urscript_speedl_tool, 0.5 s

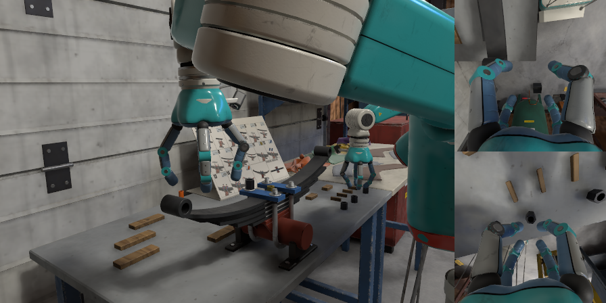R 421 315 1108, 0 100 -1, 98 0 -21, 34, tips 0 -24 123, 23 0 124, 0 23 123, -23 0 123. L -37 122 497, 1 100 0, 99 -1 11, 77, tips 0 45 123, 45 0 123, 0 -45 123, -45 0 123. Base. Camera 381, 0 17 98, 100 3 0

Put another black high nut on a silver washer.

speedl(in_tool([0.018, -0.012, 0.052, 0.00, 0.00, -0.51]), a=5) # right
rq_move(186) # right
set_thumb([0.000, 0.000, 0.000]) # right
set_index([0.000, 0.000, 0.000]) # right
set_middle([0.000, 0.000, 0.000]) # right
set_ring([0.000, 0.000, 0.000]) # right
speedl(in_tool([0.000, 0.000, 0.000, 0.00, 0.00, 0.00]), a=5) # left
rq_move(100) # left
set_thumb([0.000, 0.000, 0.000]) # left
set_index([0.000, 0.000, 0.000]) # left
set_middle([0.000, 0.000, 0.000]) # left
set_ring([0.000, 0.000, 0.000]) # left
set_base([0.000, 0.000, 0.000])
